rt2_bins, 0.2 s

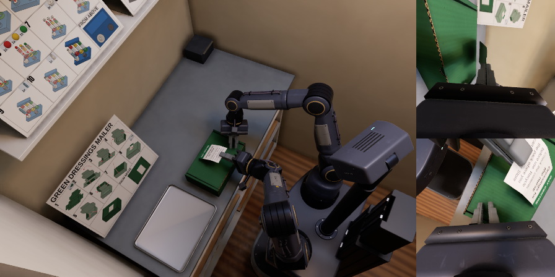R 460 -88 88, -14 38 -92, 84 54 10, 12. L 457 -2 144, 96 -2 -26, 26 1 96, 0. Base. Camera 101 476 1364, 32 -37 -87, -85 -52 -9

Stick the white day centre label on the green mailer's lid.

0 128 128 127 128 128 128 228 128 128 128 128 128 128 255 128 128 128
